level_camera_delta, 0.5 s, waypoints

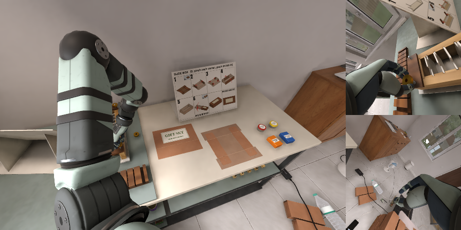R 737 468 103, 9 100 3, 93 -10 36, 6, tips 13 26 105, 13 52 106, 5 37 62, -8 34 55. L -241 550 371, 0 100 0, 66 1 75, 22, tips 13 -21 104, 20 -56 105, 5 -56 105, -8 -36 47. Base. Head 42 45. Camera 683, 0 71 71, 100 0 0

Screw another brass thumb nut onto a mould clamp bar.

R499500500500500500501t501500499i500501499m500500499r500500499 L499502500500500500486t500488497i499505499m500507498r500501501 B500500500 E500500
